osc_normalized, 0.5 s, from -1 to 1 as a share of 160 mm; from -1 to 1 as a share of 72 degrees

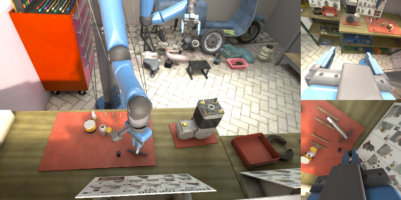R 456 -614 154, 0 -1 -100, 95 -32 1, 12. L 408 189 277, 33 -77 -54, -92 -39 0, 94. Base. Camera 612 -946 803, -24 65 -72, 90 43 8

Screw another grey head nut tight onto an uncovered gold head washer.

[0.549, 0.447, 0.266, -0.003, -0.002, 0.372, 1.00, 0.000, 0.000, 0.000, 0.000, 0.000, 0.000, -1.00, 0.000, 0.000, 0.000]
